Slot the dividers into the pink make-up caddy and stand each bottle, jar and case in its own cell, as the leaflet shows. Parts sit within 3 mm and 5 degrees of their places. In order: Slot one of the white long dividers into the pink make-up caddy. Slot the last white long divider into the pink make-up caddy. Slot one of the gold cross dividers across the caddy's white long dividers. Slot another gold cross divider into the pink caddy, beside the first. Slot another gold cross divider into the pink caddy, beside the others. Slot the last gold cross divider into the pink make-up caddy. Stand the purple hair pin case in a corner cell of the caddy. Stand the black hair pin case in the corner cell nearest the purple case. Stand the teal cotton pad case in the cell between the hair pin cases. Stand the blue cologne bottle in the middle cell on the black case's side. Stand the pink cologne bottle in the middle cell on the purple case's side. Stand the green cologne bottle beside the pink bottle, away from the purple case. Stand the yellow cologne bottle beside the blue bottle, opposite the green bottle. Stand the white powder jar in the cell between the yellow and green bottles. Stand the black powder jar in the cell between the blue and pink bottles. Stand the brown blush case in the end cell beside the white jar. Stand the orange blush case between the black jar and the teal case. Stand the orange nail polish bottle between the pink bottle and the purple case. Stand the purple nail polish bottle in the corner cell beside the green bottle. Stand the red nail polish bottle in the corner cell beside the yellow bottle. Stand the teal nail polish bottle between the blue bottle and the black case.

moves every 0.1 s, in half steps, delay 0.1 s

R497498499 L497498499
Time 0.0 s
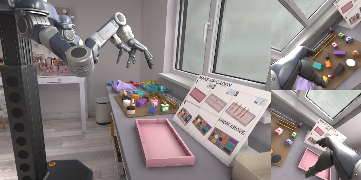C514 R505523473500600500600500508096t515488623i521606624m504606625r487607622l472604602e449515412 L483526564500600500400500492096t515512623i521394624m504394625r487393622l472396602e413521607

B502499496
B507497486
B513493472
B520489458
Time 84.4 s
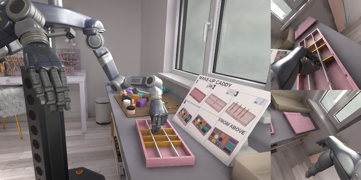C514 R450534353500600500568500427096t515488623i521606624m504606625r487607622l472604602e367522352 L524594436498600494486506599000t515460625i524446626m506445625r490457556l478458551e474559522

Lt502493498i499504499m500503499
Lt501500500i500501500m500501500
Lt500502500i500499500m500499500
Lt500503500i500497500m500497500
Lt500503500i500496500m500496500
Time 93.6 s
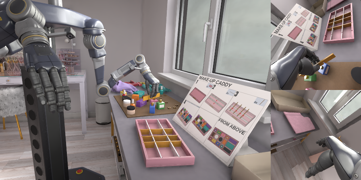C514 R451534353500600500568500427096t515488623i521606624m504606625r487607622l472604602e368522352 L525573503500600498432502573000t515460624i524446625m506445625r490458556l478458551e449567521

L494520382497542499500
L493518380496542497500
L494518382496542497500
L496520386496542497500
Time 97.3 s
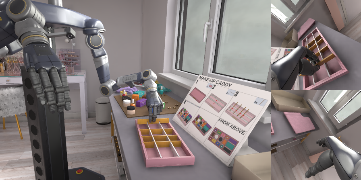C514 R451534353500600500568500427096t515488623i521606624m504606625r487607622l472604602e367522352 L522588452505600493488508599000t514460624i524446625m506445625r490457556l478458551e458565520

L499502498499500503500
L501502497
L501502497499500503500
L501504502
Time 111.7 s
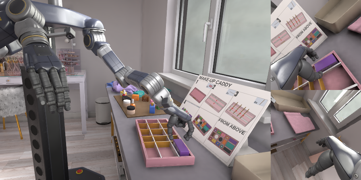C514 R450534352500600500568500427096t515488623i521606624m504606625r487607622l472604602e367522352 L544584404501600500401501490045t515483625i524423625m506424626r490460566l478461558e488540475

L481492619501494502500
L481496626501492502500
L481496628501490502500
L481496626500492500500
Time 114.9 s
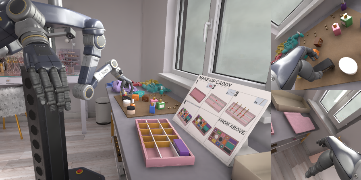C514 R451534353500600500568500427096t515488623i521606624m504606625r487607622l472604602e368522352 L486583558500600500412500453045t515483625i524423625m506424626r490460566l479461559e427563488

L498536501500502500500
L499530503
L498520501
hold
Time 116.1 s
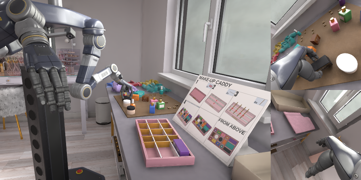C514 R451534353500600500568500427096t515488623i521606624m504606625r487607622l472604602e368522352 L486590557500600500411500454039t515480625i524426625m506427626r490460566l479461559e425562485

Lt500495500i500505500m500504500
Lt500496499i500502500m500503499r500500499
Lt501486496i499506498m500507497r500500498l500500499
Lt502476492i499510497m499512495r500500497l500500497
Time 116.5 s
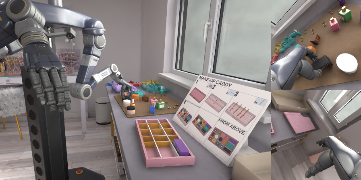C514 R451534353500600500568500427096t515488623i521606624m504606625r487607622l472604602e368522352 L486590557500600500411500454031t515477624i524430625m506431625r490460566l479461559e425562485

Lt502477493r500500497
L499494503i499511498r500500497l501499497
L498482501t501479494m500512496r500500497
L502464499t501480494m500511496r500500497l501499498
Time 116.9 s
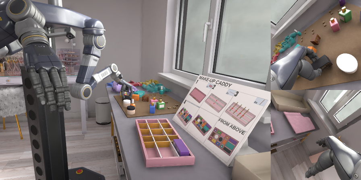C514 R451534353500600500568500427096t515488623i521606624m504606625r487607622l472604602e368522352 L486589557500600500411500454029t516475624i524431625m506431625r490460562l479460556e425562485

L506446495t501481495i499509498m500510497r500500497l500500498
L517436480t501483496i499508498m500509497l500500498
L532434461500502500500t501485496i499507498r500499497l500500498
L551440441500506500500t501486497m499508498l500499498
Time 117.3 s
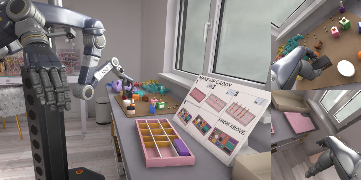C514 R451534353500600500568500427096t515488623i521606624m504606625r487607622l472604602e368522352 L489577554500600501411500454029t515475624i524431625m507431625r490460559l479460553e427564490

L564450423498508501500t501487497i499506499m499507498
L575456413498508501500r499499499
L579458409500506500500l500499499
L579458407499506498500t500487497i500506499r500499499
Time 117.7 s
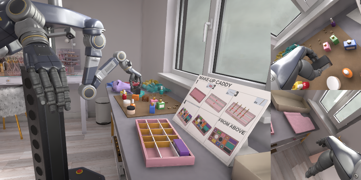C514 R450534353500600500568500427096t515488623i521606624m504606625r487607622l472604602e368522352 L504565536499600501409500459030t515475624i523431625m506431625r490458557l479459551e429567501

L579458407497508499500
L577458408497508499500t500488497i500505498m500506498r500499499e616492570
L576460406497508499500t500489497
L562466410498508501500t501489498i499504499
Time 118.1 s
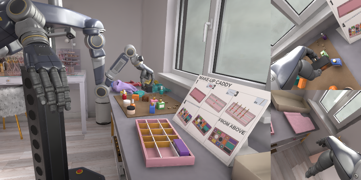C514 R451534353500600500568500427096t515488623i521606624m504606625r487607622l472604602e368522352 L522556514500600501407500464030t515476624i524431625m506431625r490458556l478458551e449567517

L543474416500506500500t501486497i499506499m500507498
L529478420499506498500t501482496i499508499m500509497e561480478
L514484426t501483496e531492442
L502492432497504499500e506502423
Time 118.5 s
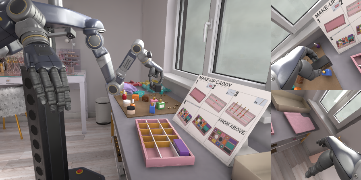C514 R451534353500600500568500427096t515488623i521606624m504606625r487607622l472604602e367522352 L531551495500600501405500468029t515475624i523431625m506431625r490457556l478458551e469562518

L494500434498506501500t501486496i499507498e494504429
L492500430500506500500t501487497i500506498m499508498e493500437
L488498410499506498500t500488498m499507498e492494430
L483498386499508498500i500505499e494490425
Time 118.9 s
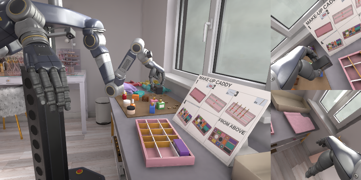C514 R451534353500600500568500427096t515488623i521606624m504606625r487607622l472604602e367522352 L530550479500600500404500472029t515476624i524431625m506432625r490457556l478458551e470562502

L481498373500508500500t501487497e497484428
L480498371500508500500t501488497m500506498e503478436
L480498371499508498500t501489497i499504499
L479500374499508498500t501490498m500505498
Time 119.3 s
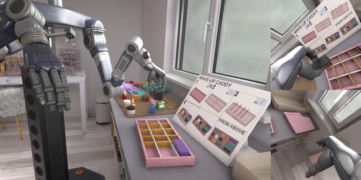C514 R451534352500600500568500427096t515488623i521606624m504606625r487607622l472604602e367522352 L526550450500600501403500477030t515476624i524431625m506431626r490457556l478458551e469558486

L479500374498508501500
L481498373498508501500t501488497i500505499m500506498
L481498373499508498500t501486497i500506499m500507498
L480500376497510499500
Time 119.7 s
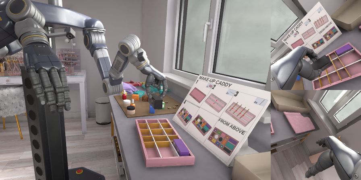C514 R450534352500600500568500427096t515488623i521606624m504606625r487607622l472604602e367522352 L522550421500600501401500483030t515476624i524431625m506431625r490457556l478458551e471551473

L482508388498508501500
L485520407498506501500
L490540436497504499500
L495560462497504499500t500488498
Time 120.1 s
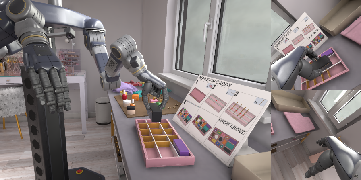C514 R450534352500600500568500427096t515488623i521606624m504606625r487607622l472604602e367522352 L518556396500600501401500488030t515476624i524431625m506431625r490457556l478458551e469541459

L497576486t500489498i499505499
L500584500m500506498
L500578504t501490498i499504499
L500566504m500505499
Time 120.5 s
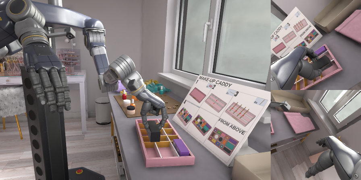C514 R451534353500600500568500427096t515488623i521606624m504606625r487607622l472604602e368522352 L517571394500600501401500490030t515476625i524431625m507431625r490457556l478458551e466544461

L499546503t501491498
L499528503i500503499
L499512503t500492498
Ll500500501
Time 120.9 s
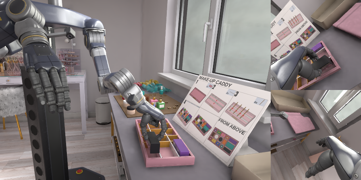C514 R450534352500600500568500427096t515488623i521606624m504606625r487607622l472604602e367522352 L517581394500600500401500490030t515476624i524431625m507431626r490457556l478458551e465547464

Lt500490498i500504499
Lt501488497i499505499m499506497
Lt501487497i499506499m499507497
L499506503501500502500
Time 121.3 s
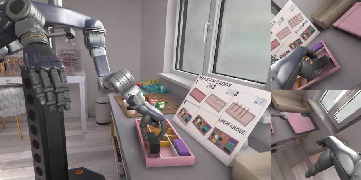C514 R450534352500600500568500427096t515488623i521606624m504606625r487607622l472604602e367522352 L517581394500600500401500490030t515476624i524431625m506431625r490457556l478458551e465547464

L499514503t501485497m500508498
L501524502503500501500i499507499
L501532502503500501500
L499528503t501487497l500500499
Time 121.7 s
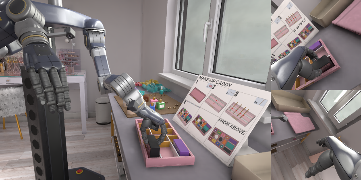C514 R450534353500600500568500427096t515488623i521606624m504606625r487607622l472604602e367522352 L518586394499600502401499490029t515475624i523431625m506431626r490457556l478458551e465547464

L499520503t501489498i500505499m500506498
L499512503t500491498i500504499m500505498
L499506503t500492498i500503499l501500500
L499502503t500493499m500504499r500500501l501500501
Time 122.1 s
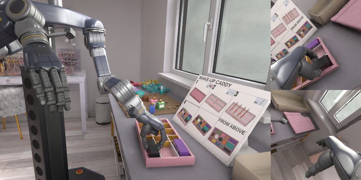C514 R450534353500600500568500427096t515488623i521606624m504606625r487607622l472604602e367522352 L518590394499600502401499490030t515476625i524431625m507432625r490457556l478458550e465548464

Ll501501501
Lt501489498i500504499m499505499
hold
Lt500492498i500503499m500504498
Lt500497500i500501500m500501500
Lt500501500i500499500m501499500
Lt500502500i500498500m500498500
Lt500503500i500496500m500496500
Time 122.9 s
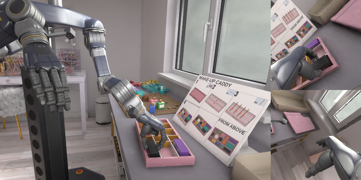C514 R450534353500600500568500427096t515488623i521606624m504606625r487607622l472604602e368522352 L518590394499600502401499490033t515478625i524430625m507430626r490457557l478459552e465548464

Lt500504500i500496500m500496500
Lt500504500i500496500m500496500
Lt500504500i500499500
L499498503m500498500
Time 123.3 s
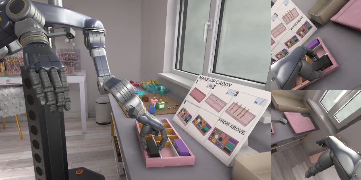C514 R450534353500600500568500427096t515488623i521606624m504606625r487607622l472604602e368522352 L518590394499600502401499490040t515482625i524426625m507427625r490457557l478459552e465548464

L498490505
L498478510500498500500t501500500r500501502l500500502
L498470528500496500500t500498500r500501504l500501503
L498468550500494500500
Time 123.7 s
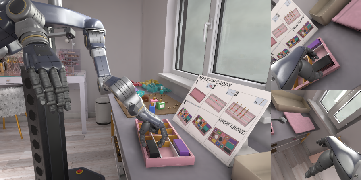C514 R450534352500600500568500427096t515488623i521606624m504606625r487607622l472604602e367522352 L517586397499600502401499488042t515483625i524426625m507425625r490458559l478459553e464549466

L497474582500492500500r500503504l501502503
L496482607500488500500t500499500r500502504l501501503
L494490622500486500500l501501503
L494496631500486500500i500499500r500500502l500500502
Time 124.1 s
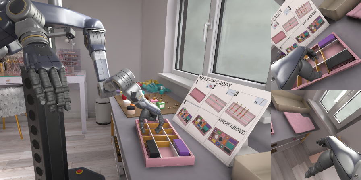C514 R450534353500600500568500427096t515488623i521606624m504606625r487607622l472604602e368522352 L517582415499600501402499481041t515481625i524426625m507425625r490461563l479461557e462556475

L495498632502486499500r500500502l500500502
L495496632502486499500
L495496632502484499500r500499501
L495498632502484499500l500500501
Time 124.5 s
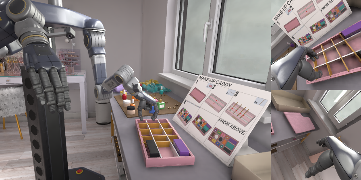C514 R450534353500600500568500427096t515488623i521606624m504606625r487607622l472604602e367522352 L516581444499600501404500471041t515481625i524425625m507425625r490461565l479461559e454565493

L495498632500486500500
L495498632500486500500
L494498631502484499500
L494498631502484499500
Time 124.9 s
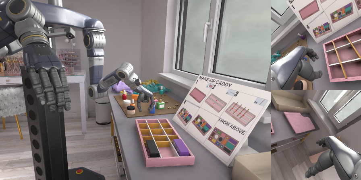C514 R450534353500600500568500427096t515488623i521606624m504606625r487607622l472604602e367522352 L515581473499600501408500460041t515481625i524425625m507425625r490460566l478461560e442568508

L494498631500486500500
L494496631500486500500
L494496631502486499500
L494498631502486499500
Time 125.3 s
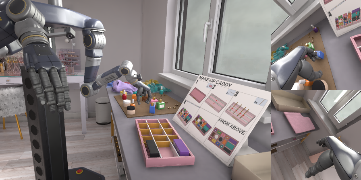C514 R450534353500600500568500427096t515488623i521606624m504606625r487607622l472604602e367522352 L514580506499600501414500449041t515481625i524425625m507425625r490460566l478461560e426566517

L494498631500484500500
L492496631500484500500
L492496631502486499500
L494498631502486499500
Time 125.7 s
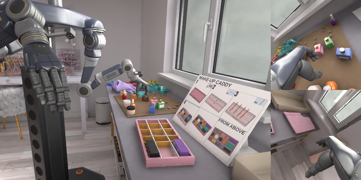C514 R450534353500600500568500427096t515488623i521606624m504606625r487607622l472604602e368522352 L512580531499600500420499441041t515481625i524425625m507425625r490460566l478461560e423566514

L494498631500484500500
L494498631500484500500
L494496631501486497500
L494496631502486499500
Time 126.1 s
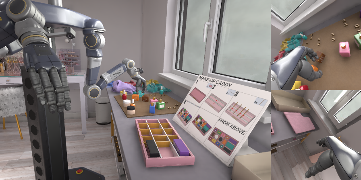C514 R451534353500600500568500427096t515488623i521606624m504606625r487607622l472604602e368522352 L511579560499600500427499432041t515481625i524425625m507425625r490460566l478461560e435568507

L493498629502486499500
L494502622502486499500
L495506606500488500500
L497508582501490502500
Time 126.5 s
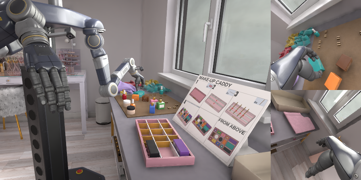C514 R451534353500600500568500427096t515488623i521606624m504606625r487607622l472604602e367522352 L510580590500600499435499424041t515481625i524425625m507425625r490460566l478461560e464564511

L497508553503494501500
L500508527
L500506509
hold
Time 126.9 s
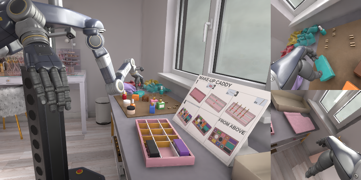C514 R451534353500600500568500427096t515488623i521606624m504606625r487607622l472604602e367522352 L510581598500600500437500422041t515481625i524425625m507425625r490460566l478461560e469562514

hold
hold
L498498501500498500500
hold
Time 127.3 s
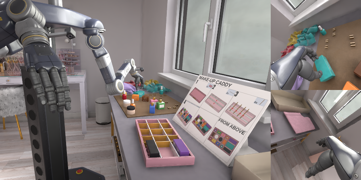C514 R451534353500600500568500427096t515488623i521606624m504606625r487607622l472604602e368522352 L510581598500600500438500422041t515481625i524425625m507425625r490460566l478461560e469562514

Lt500508500i500492500m500492500
Lt500517500i500483500m500484500
Lt500523500i500477500m500477500
Lt500523498i499481500m500477500
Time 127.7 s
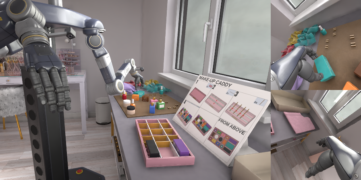C514 R451534353500600500568500427096t515488623i521606624m504606625r487607622l472604602e368522352 L510581598500600500438500422074t515497625i524408626m507409626r490460566l478461560e469562514

hold
Li500494499
Li500496499
hold
hold
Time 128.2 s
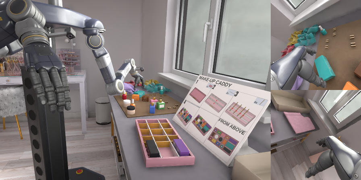C514 R451534353500600500568500427096t515488623i521606624m504606625r487607622l472604602e368522352 L510581598500600500438500422096t515512623i523394624m507394626r490460566l478461560e469562514

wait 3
L498504501
L500512500
L500524500
L500534500
L498534501
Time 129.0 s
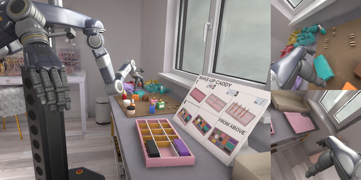C514 R451534353500600500568500427096t515488623i521606624m504606625r487607622l472604602e368522352 L510584598500600500438500422096t515512623i523394624m507394626r490460566l478461560e467563513

L498524501
L498512501
hold
hold
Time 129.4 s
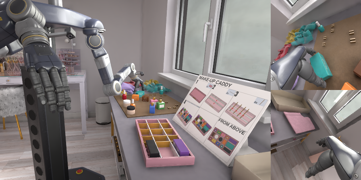C514 R451534353500600500568500427096t515488623i521606624m504606625r487607622l472604602e368522352 L510590598500600500438500422096t515512623i523394624m507394626r490460566l478461560e465564512

L500500500
hold
Lt500490501i500508501m500508499
Lt500491502i500503501m500502500
Lt500478503i500508503m500508501r500500498l500500498
Lt501466500i499515503m500515501r500500497l501500497
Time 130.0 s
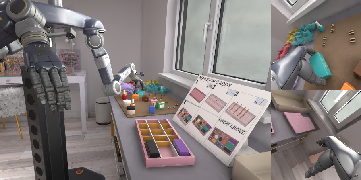C514 R451534353500600500568500427096t515488623i521606624m504606625r487607622l472604602e368522352 L510590598500600500438500422091t515505624i523399625m507399625r490460566l478461560e465564512

L498494501t502461497i499521503m499520499r500500497
L498484501t502459496i499523503m499521499r500500497l501499497
L498466501t502461496i499522503r500500497
L498446501t502462496i499520502m500518499r500500497l500500498
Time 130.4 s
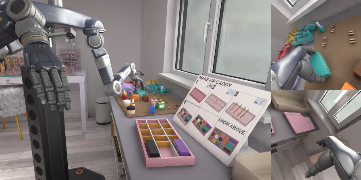C514 R451534353500600500568500427096t515488623i521606624m504606625r487607622l472604602e368522352 L510588598500600500438500422085t515500625i523400626m506401626r490460562l479461556e465564512

L499434494500502500500t502463497i499519503r500500497l500500498
L499430480500506500500t502465497m500517499l500500498
L502440459499514498500t502466498i499517503m500516500r500499498l500499498
L503456434500524500500t502468499i499517503m500515500r500499498l500499498
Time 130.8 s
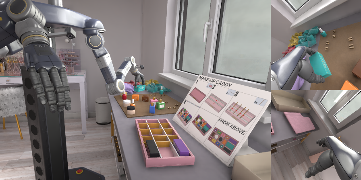C514 R451534353500600500568500427096t515488623i521606624m504606625r487607622l472604602e368522352 L511573595500600500435500424085t515500625i524400626m507401626r490460559l479460553e470562514

L503474409498530501500t502469499i499516503
L504490388498536501500r499499499l500499499
L503500377498542501500
L504502375498544501500
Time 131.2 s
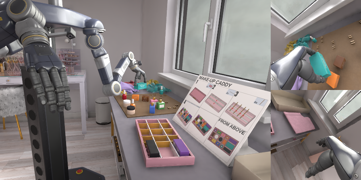C514 R451534353500600500568500427096t515488623i521606624m504606625r487607622l472604602e368522352 L512568576500600501421500439085t515500625i524399626m507401626r490459557l478459551e462565509

L505500377497542499500t502468499i499517503r500498499
L507500376497542499500
L507502376498542501500
L509504375498542501500
